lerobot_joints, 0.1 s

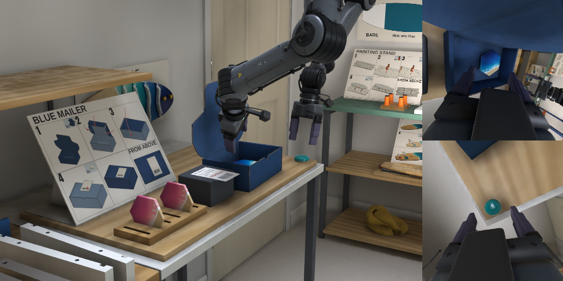R joints -25 47 -48 99 -7 -35 13, 116 -234 94, 12 17 -98, 82 -58 0, 78. L joints -6 24 -33 87 -45 -23 64, 286 40 157, 9 -64 -76, -25 -75 61, 75. Torso joints 756. Base. Camera -61 1681 589, 24 -94 -25, -97 -25 -1
{"right_j1.pos": -24.7, "right_j2.pos": 46.5, "right_j3.pos": -47.9, "right_j4.pos": 98.7, "right_j5.pos": -7.4, "right_j6.pos": -35.5, "right_j7.pos": 13.2, "right_grip.pos": 83, "left_j1.pos": -6.1, "left_j2.pos": 23.5, "left_j3.pos": -33.4, "left_j4.pos": 86.7, "left_j5.pos": -44.6, "left_j6.pos": -23.0, "left_j7.pos": 64.2, "left_grip.pos": 80, "t1.pos": 756.1, "forward.pos": 0.0, "left.pos": 0.0, "turn_left.pos": 0.0}

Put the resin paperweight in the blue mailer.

{"right_j1.pos": -24.7, "right_j2.pos": 46.5, "right_j3.pos": -47.9, "right_j4.pos": 98.7, "right_j5.pos": -7.4, "right_j6.pos": -35.5, "right_j7.pos": 13.2, "right_grip.pos": 83, "left_j1.pos": -5.1, "left_j2.pos": 31.0, "left_j3.pos": -31.3, "left_j4.pos": 89.9, "left_j5.pos": -50.5, "left_j6.pos": -16.1, "left_j7.pos": 60.0, "left_grip.pos": 80, "t1.pos": 756.0, "forward.pos": 0.0, "left.pos": 0.0, "turn_left.pos": 0.0}
